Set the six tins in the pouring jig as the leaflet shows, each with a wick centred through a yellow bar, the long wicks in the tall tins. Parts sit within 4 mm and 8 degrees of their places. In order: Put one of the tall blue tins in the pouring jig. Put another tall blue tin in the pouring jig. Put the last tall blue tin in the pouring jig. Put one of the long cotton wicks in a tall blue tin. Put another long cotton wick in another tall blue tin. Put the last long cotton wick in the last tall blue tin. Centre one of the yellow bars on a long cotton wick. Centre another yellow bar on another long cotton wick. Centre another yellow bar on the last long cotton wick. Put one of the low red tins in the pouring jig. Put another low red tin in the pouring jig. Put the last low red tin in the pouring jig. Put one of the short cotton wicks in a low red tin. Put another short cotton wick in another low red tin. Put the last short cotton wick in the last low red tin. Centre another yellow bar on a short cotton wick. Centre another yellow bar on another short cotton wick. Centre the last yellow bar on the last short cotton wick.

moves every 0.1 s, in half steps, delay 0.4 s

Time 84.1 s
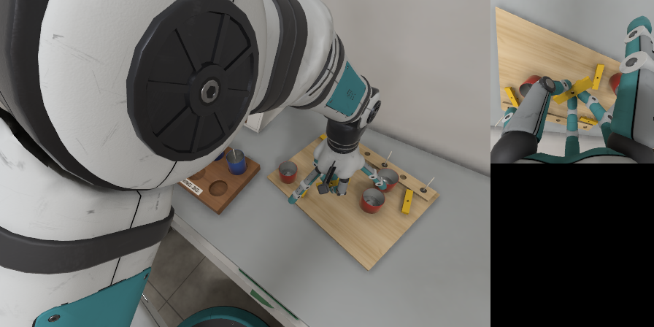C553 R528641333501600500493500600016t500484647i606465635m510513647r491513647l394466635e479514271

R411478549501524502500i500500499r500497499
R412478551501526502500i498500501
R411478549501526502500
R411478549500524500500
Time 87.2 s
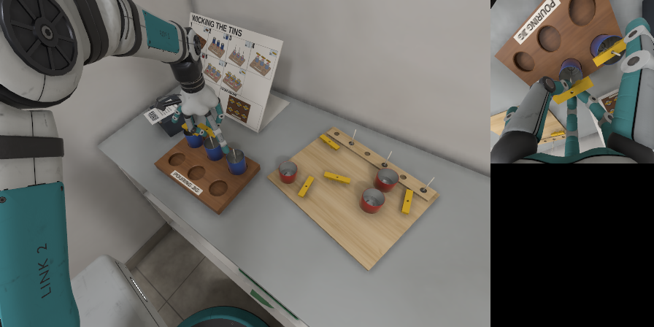C553 R453633377500600500564500577016t500484647i605465636m510513647r490513647l395466636e447519289

R503538495500496500500
R503536495m500497499r501499499
R502530496
R500522497
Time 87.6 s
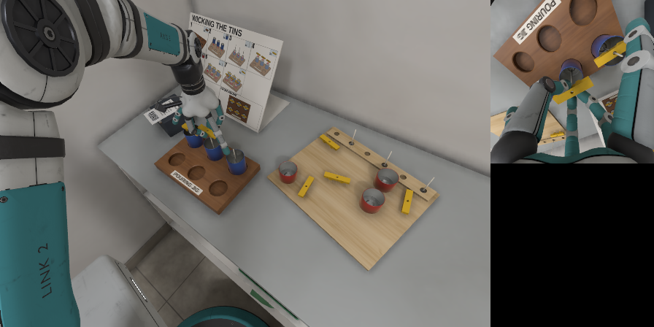C553 R453637377500600500563500578016t500484647i605465636m510513647r490513647l395466636e447520290

R500514497
R500506497
hold
hold
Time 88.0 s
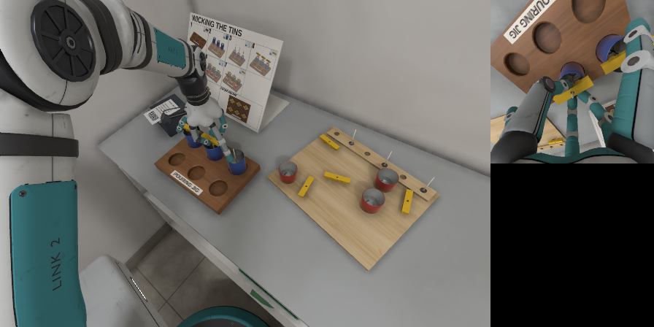C553 R454644376500600500562500578017t500484647i605465636m510513647r491513647l395466636e447523292

hold
Rm499498499
Rt500501500m500499500r500499500
Rt500499500m500501500r500501500
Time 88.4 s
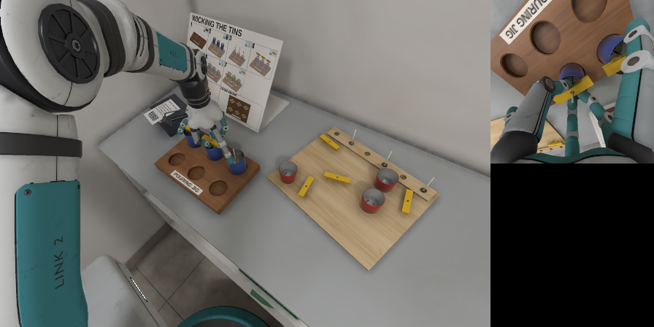C553 R454645376500600500562500578017t500484647i605465636m510513647r491513647l395466636e447523293

Rm501501500r499501500
Rt500499500r499501500
R500490497t500499500m501501500r499501500
R500470497t500498500m502502500r498502500
R502450496l499500500
